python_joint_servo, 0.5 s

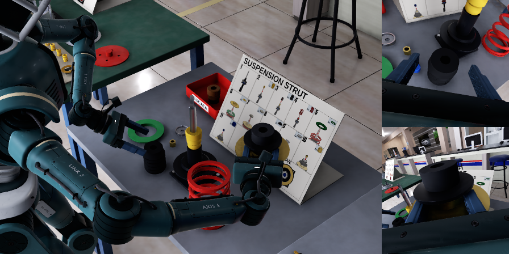R joints 70 62 -86 68 7 57 -109, 590 -300 1084, 47 88 0, 88 -47 0, 54. L joints 60 40 -124 127 -25 -76 -72, 363 93 849, 80 -27 -53, -32 -95 1, 90. Torso joints 446. Base. Camera 147 -1304 2022, 20 75 -63, 96 -29 -4
right.servo_j([1.228, 1.085, -1.505, 1.189, 0.129, 1.002, -1.911])
right.gripper.move(0.054)
left.servo_j([1.048, 0.694, -2.168, 2.211, -0.439, -1.332, -1.257])
left.gripper.move(0.090)
torso.move(0.446)
base.move(0.000, 0.000, 0.000)

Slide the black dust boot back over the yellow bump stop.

right.servo_j([1.227, 1.088, -1.503, 1.194, 0.133, 1.001, -1.914])
right.gripper.move(0.042)
left.servo_j([0.991, 0.590, -2.157, 1.952, -0.462, -1.213, -1.162])
